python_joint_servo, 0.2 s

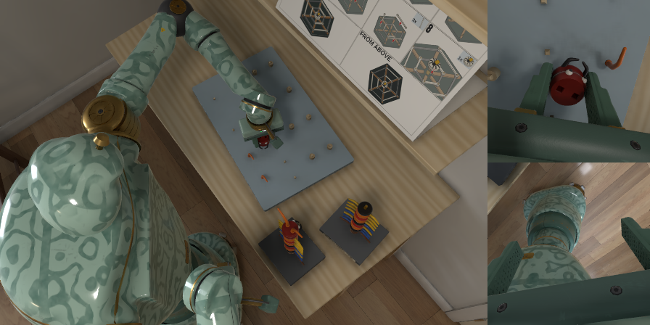R joints 117 46 -80 139 -102 116 -123, 281 -159 293, 0 0 -100, 0 -100 0, 110. L joints 100 65 -115 122 -125 83 -46, 386 299 68, 0 -1 -100, -98 -18 0, 36. Torso joints 340. Base. Camera 399 -243 1187, -6 40 -92, 99 -10 -11
right.servo_j([2.034, 0.803, -1.403, 2.433, -1.773, 2.029, -2.149])
right.gripper.move(0.110)
left.servo_j([1.743, 1.140, -2.002, 2.125, -2.176, 1.454, -0.799])
left.gripper.move(0.036)
torso.move(0.340)
base.move(0.000, 0.000, 0.000)

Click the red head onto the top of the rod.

right.servo_j([2.033, 0.806, -1.405, 2.432, -1.775, 2.029, -2.153])
left.servo_j([1.801, 1.033, -1.947, 2.098, -2.110, 1.532, -0.840])
left.gripper.move(0.026)
